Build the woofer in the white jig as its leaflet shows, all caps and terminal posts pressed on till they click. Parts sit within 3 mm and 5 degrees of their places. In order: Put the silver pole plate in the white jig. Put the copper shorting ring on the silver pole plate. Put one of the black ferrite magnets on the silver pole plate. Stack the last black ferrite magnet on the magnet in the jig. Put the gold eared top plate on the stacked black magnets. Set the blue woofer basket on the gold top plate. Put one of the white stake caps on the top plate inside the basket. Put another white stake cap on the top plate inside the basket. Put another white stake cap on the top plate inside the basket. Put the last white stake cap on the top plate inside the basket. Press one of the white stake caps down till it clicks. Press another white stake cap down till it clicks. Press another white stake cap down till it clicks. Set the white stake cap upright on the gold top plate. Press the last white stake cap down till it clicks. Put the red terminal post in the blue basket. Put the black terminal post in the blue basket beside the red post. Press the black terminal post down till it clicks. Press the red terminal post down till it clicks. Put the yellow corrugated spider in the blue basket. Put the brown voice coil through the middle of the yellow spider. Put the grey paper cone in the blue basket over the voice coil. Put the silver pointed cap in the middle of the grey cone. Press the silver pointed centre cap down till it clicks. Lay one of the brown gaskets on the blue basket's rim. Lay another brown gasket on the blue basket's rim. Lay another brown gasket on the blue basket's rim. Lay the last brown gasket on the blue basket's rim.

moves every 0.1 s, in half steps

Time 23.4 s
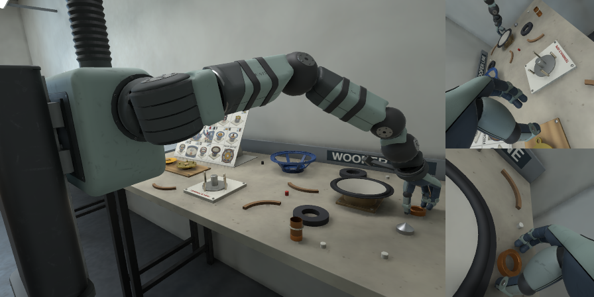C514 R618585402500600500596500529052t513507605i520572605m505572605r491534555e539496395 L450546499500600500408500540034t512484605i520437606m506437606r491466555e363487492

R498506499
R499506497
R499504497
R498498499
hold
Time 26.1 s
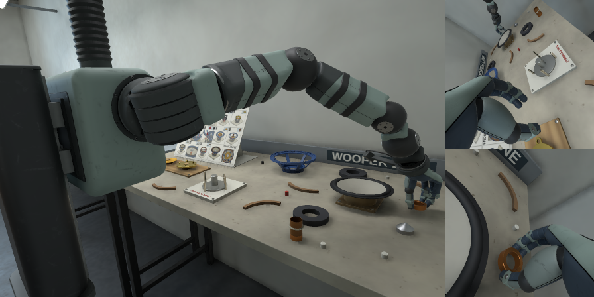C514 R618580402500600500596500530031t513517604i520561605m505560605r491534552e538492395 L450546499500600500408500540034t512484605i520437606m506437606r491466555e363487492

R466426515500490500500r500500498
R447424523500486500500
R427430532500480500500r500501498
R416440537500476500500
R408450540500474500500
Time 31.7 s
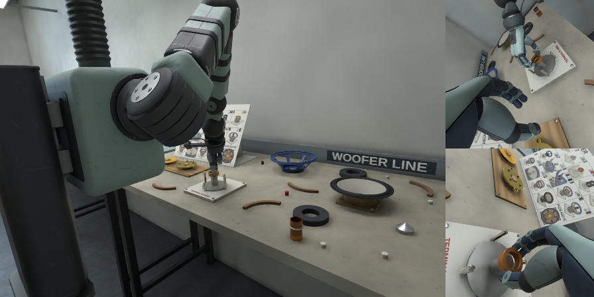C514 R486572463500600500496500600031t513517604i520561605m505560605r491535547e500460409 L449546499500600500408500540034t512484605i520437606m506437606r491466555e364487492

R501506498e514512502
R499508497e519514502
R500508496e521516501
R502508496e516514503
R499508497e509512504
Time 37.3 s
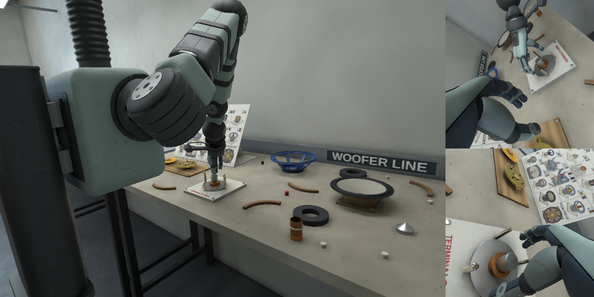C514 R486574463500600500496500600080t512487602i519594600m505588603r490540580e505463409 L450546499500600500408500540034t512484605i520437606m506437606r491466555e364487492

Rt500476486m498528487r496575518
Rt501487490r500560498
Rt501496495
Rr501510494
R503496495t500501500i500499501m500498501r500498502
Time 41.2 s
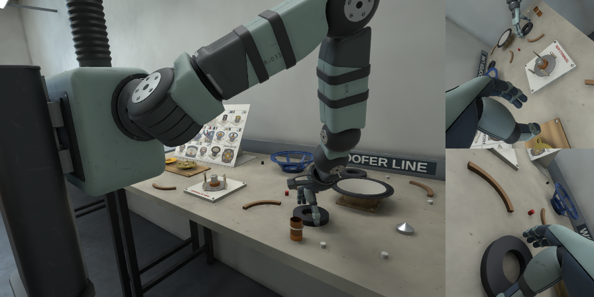C514 R549585406500600500497500600080t513481599i518597600m504598601r489598597e542474351 L450546499500600500408500540034t512484605i520437606m506437606r491466555e364487492

hold
R498498499500498500500
R498500499
hold
hold
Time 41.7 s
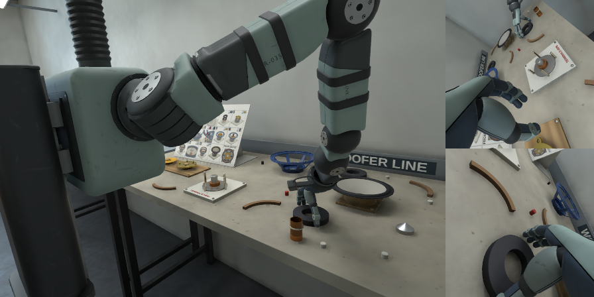C514 R549585406500600500496500600080t513481599i518597600m504598601r489598597e543475351 L450546499500600500408500540034t512484605i520437606m506437606r491466555e364487492

hold
R499498497t500502501i500498501m500498501r500500501
R499496497502502501500t500505503i500495503m500494503r500496503
Ri500495503
R498498499500500500500i500495503m500495503r500494503
R498500499t500504502i500494503m500495502r500494503
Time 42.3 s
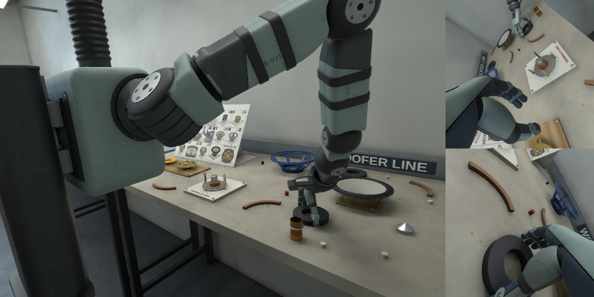C514 R549585406500600500497500600080t513485601i518592603m504592604r489594600e543475350 L450546499500600500408500540034t512484605i520437606m506437606r491466555e364487492

Rt500506502i500495502m500495501r500495502
Rt500502501i500495502m500495501r500495501
Ri500496501m500495500r500495500
Rt500506502i500499501m500498501r500495500
Rt500522505i500492502m500495501
Rt501536504i499485503m500492501
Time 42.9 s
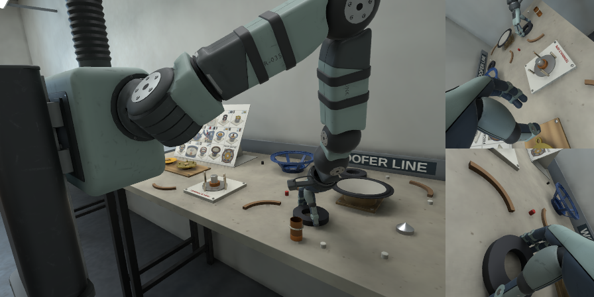C514 R549585406500600500497500600080t513487603i518588605m504587605r490585602e543475351 L450546499500600500408500540034t512484605i520437606m506437606r491466555e364487492

Rt501539503i499481504m500489501
R499498497t501539503i499480504m500488500r500494501
R498488499
R496474503
R481462516
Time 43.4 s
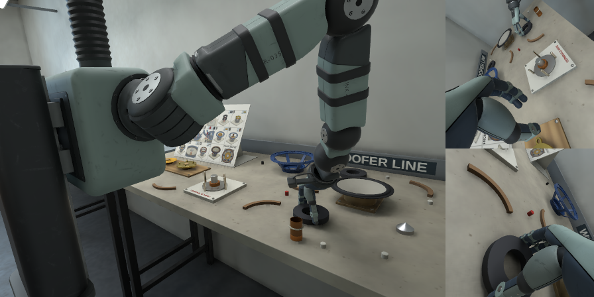C514 R549582406500600500497500600080t513489603i517587605m503586606r489584602e542473350 L450546499500600500408500540034t512484605i520437606m506437606r491466555e364487492

R461458530
R444458548
R433460561
R425464568
R419466572
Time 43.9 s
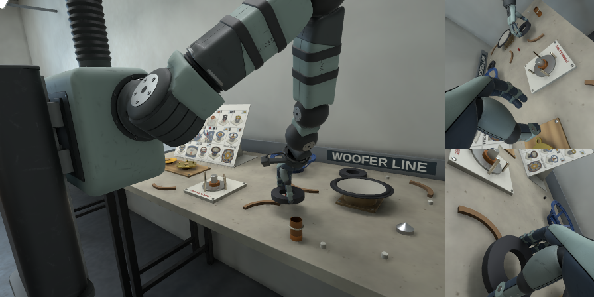C514 R535573419500600500497500600080t513489603i517587605m503586605r489584602e536464360 L450546499500600500408500540034t512484605i520437606m506437606r491466555e364487492

R416468573
R415470575
R415472575502500501500
R415476575
R415478575t499538502
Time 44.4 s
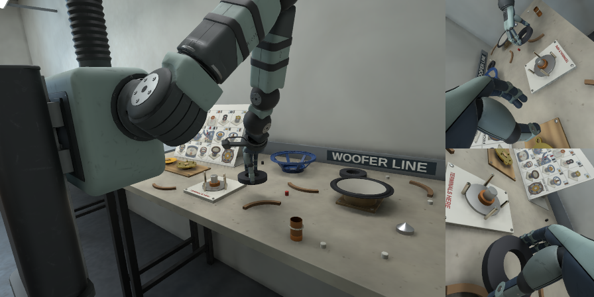C514 R513566438500600500497500600080t513489603i517587605m503586605r489584602e525456381 L450546499500600500408500540034t512484605i520437606m506437606r491466555e364487492

R416480573
R418482574
R420488570
R429494561
R440502551
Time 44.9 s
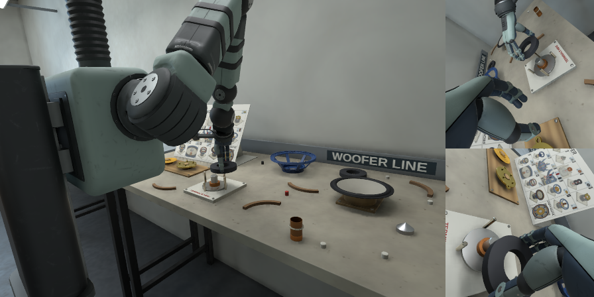C514 R492564457500600499497501600080t512489603i517587605m503586605r489584602e506454399 L449546499500600500408500540034t512484605i520437606m506437606r491466555e364487492

R458510537
R473516525
R487512509
hold
hold
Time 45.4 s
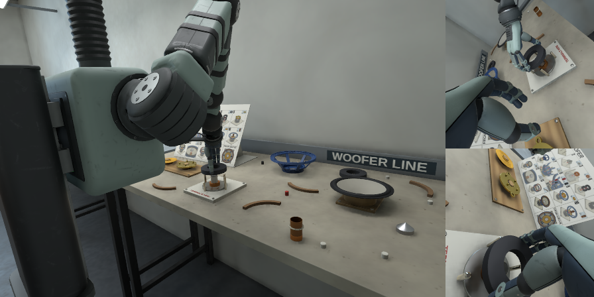C514 R485567463500600500497500600080t512489603i517587605m503586605r489584602e500457406 L450546499500600500409500540034t512484605i520437606m506437606r491466555e364487492

hold
R501496498
hold
R499500497499500502500
R500510496
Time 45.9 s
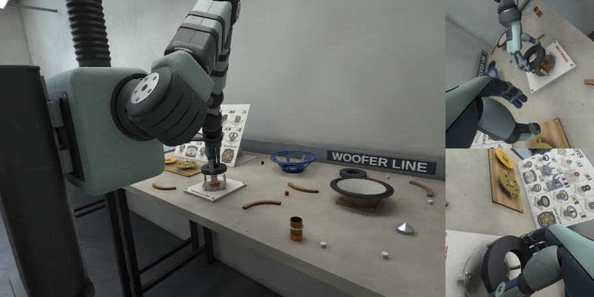C514 R485567463499600499497501600080t512489603i517587605m503586605r489584602e501458406 L450546499500600500408500540034t512484605i520437606m506437606r491466555e364487492

R501512494
hold
hold
hold
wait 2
R502496496
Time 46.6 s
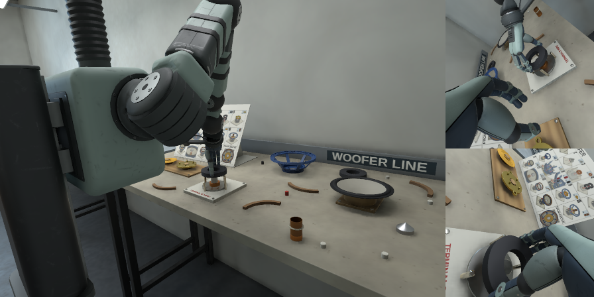C514 R485569463499600499497501600080t512489603i517587605m503586605r489584602e501459407 L450546499500600500408500540034t512484605i520437606m506437606r491466555e364487492

hold
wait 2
R500498496
R497500496499500502500
R497502496
R499502497
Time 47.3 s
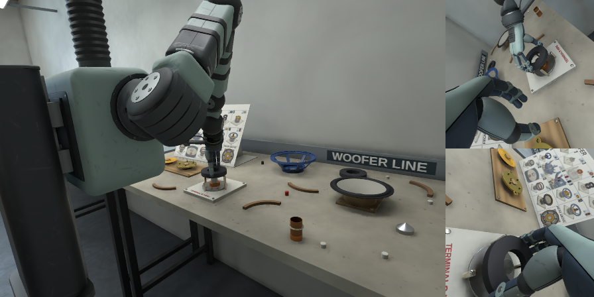C514 R485570463498600499497501600080t512489603i517587605m503586605r489584602e502459407 L450546499500600500408500540034t512484605i520437606m506437606r491466555e364487492

R500504496
R500506496
R499508497
R501508498
R501508498
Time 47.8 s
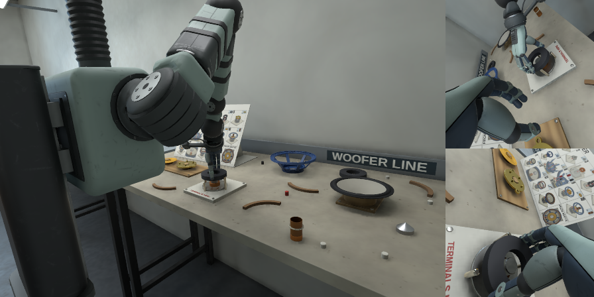C514 R485572463498600499497501600080t512489603i517587605m503586605r489584602e502461409 L450546499500600500408500540034t512484605i520437606m506437606r491466555e364487492

R501508498
R499508497
R500508496
R499506497
R499506497
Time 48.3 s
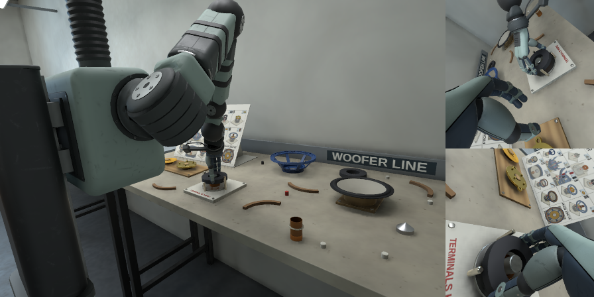C514 R485575463498600499497501600080t512489603i518587605m503586605r489584602e503463410 L450546499500600500408500540034t512484605i520437606m506437606r491466555e364487492

R499508497
R500508496
R500508496
R500508496
R499508497
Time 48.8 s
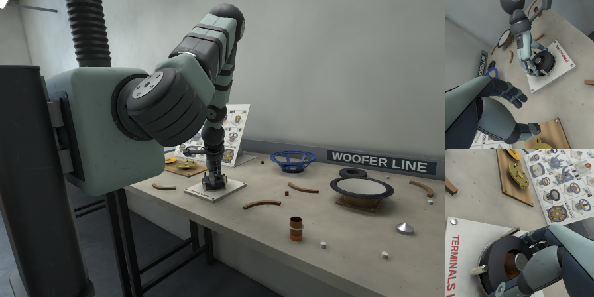C514 R485578462498600499497501600080t512489603i517587605m503586605r489584602e503466412 L450546499500600500408500540034t512484605i520437606m506437606r491466555e364487492

R499506497
R499504497t499537503m501488500r501494501
R501504498
R501504498e513512500
R500502496e521514497
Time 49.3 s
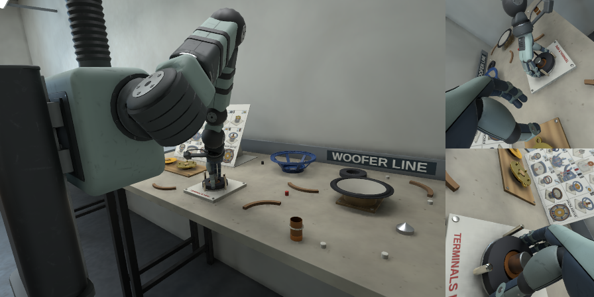C514 R485580463498600499497501600080t511488603i518586605m504586605r489583602e504468413 L449546499500600500408500540034t512484605i520437606m506437606r491466555e364487492

R500496496t501538503i499483503m501489500e496500503
Re484496506
hold
hold
hold
hold
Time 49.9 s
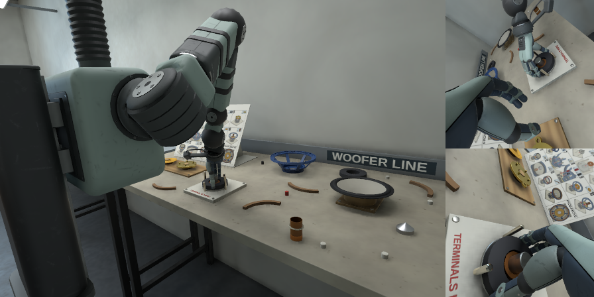C514 R485580463498600499497501600080t512489603i518586605m504586605r490583603e504468413 L450546499500600500408500540034t512484605i520437606m506437606r491466555e364487492

R500500496t501527504i499488502m500492500r500497500
Rt500507502i500497501m500498500r500499500
R500498496t500499500i500501500m500501500r500501500e512506497
hold
Rt500499500i500501500m500501500r500501500
Rm500501500r500501500
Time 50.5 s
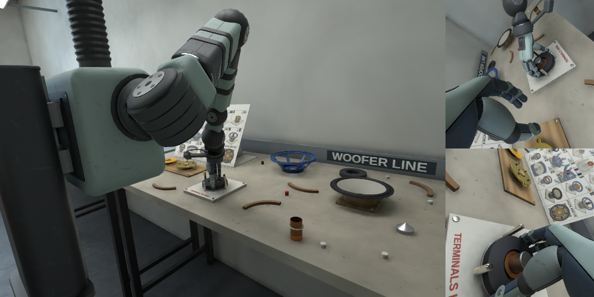C514 R485580462498600499497501600080t512486602i518588605m504588605r489585602e505468413 L450546499500600500408500540034t512484605i520437606m506437606r491466555e364487492

Rt500497498i500503498m500503499r500503500
Rt500494497i500509496m500509496r500510497
Rt501495497i500510494r500511496
Rt501498498i500509494
Rt501500500i500504497m500502499
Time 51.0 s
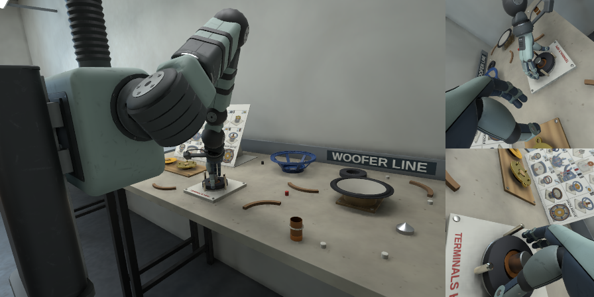C514 R485580462498600499497501600080t512481599i518597601m504597601r489596599e505468413 L450546499500600500408500540034t512484605i520437606m506437606r491466555e364487492

Ri500500499
hold
Rt500500499
hold
Re510506498
hold
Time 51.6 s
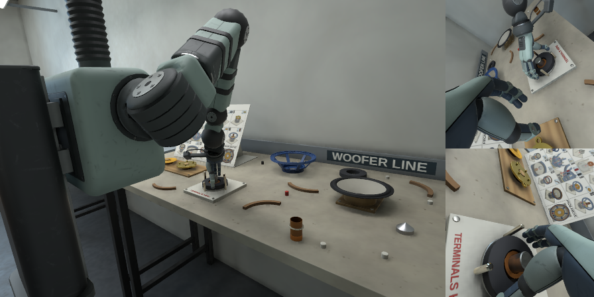C514 R485580462498600499497501600080t513482599i518596600m504597601r489597598e506468412 L449546499500600500408500540034t512484605i520437606m506437606r491466555e364487492

R501498498
R501494498
R501484498
R506474496502502501500i500501499m500501499r500501499
R524464496
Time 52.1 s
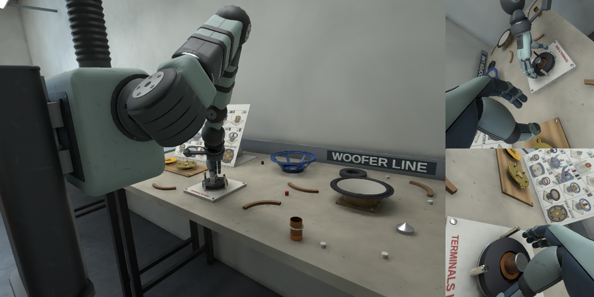C514 R485577463498600499497501600080t513482599i518596600m504597601r489597598e507466411 L449546499500600500409500540034t512484605i520437606m506437606r491466555e364487492

R545460495500504500500t500499500
R568458493500506500500
R583458493500506500500
R598458494500508500500
R605458493500508500500
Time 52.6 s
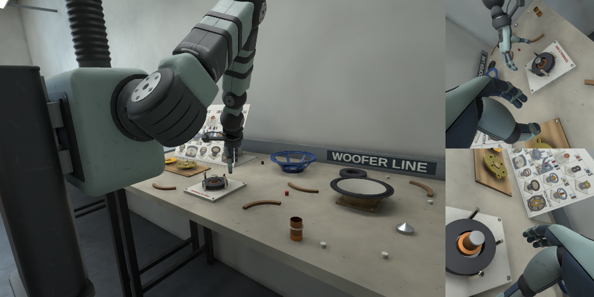C514 R503567462498600499502501600080t513481599i518597599m504598600r489598597e514460399 L450546499500600500409500540034t512484605i520437606m506437606r491466555e364487492

R608460492501508498500
R608466492501508498500e540500455
R608470492501510498500e539506461
R604476492500510500500
R593484491500508500500
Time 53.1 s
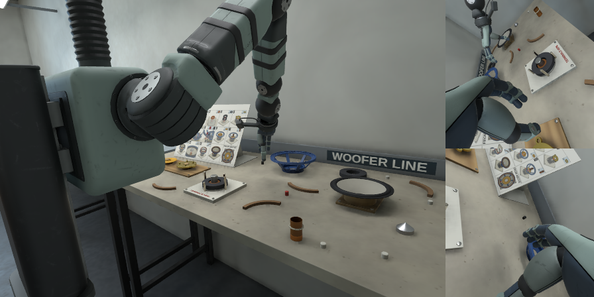C514 R531558461498600500510500599080t513481599i518597599m504598600r489598597e524459387 L450546499500600500408500540034t512484605i520437606m506437606r491466555e364487492

R579494493500506500500
R558508495501504498500
R539516497501504498500
R519512498
R504504497500500500500
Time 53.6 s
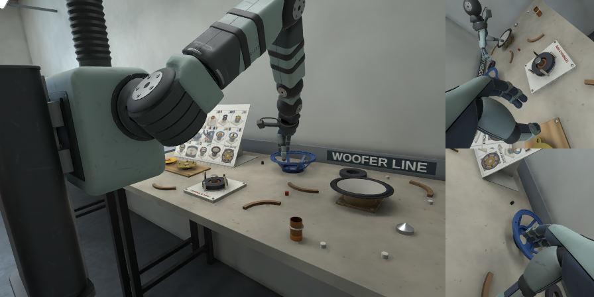C514 R545560461499600500514500599080t513481599i518597599m504598600r489598597e529464386 L450546499500600500408500540034t512484605i520437606m506437606r491466555e363487492

R499498497
hold
B501500500
B508497501
B519491501
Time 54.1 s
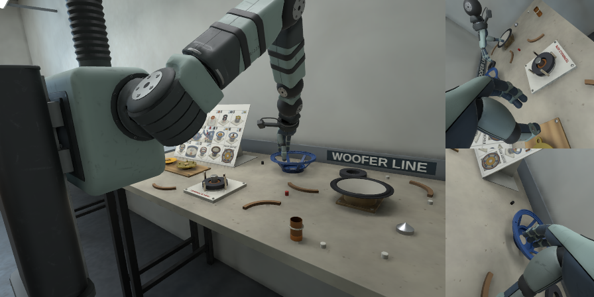C514 R546560461499600500514500599080t513481599i518597599m504598600r489598597e530464386 L450545499500600500408500540034t512484605i520437606m506437606r491466555e364487493

B532486502
B541482503
B545481503
B544481503
B538483502
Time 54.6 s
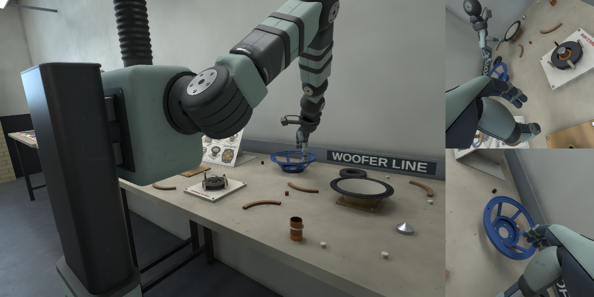C514 R567561472498600500513500599080t513481599i518597599m504598600r489598597e550464396 L471546509499600500408499539034t512484605i520437606m506437606r491466555e384487501

B528487502
B515493501
hold
hold
hold
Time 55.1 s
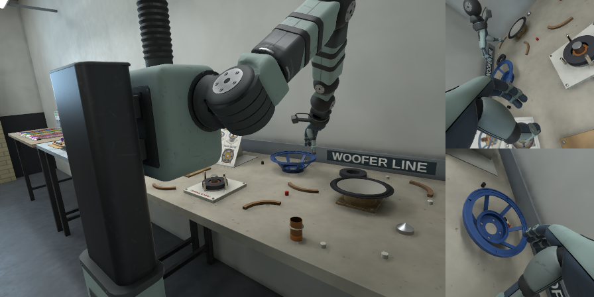C514 R573560474499600500512500599080t513481599i518597599m504598600r489598597e558463399 L477545511500600500408500539034t512484605i520437606m506437606r491466555e391488503

hold
hold
hold
hold
hold
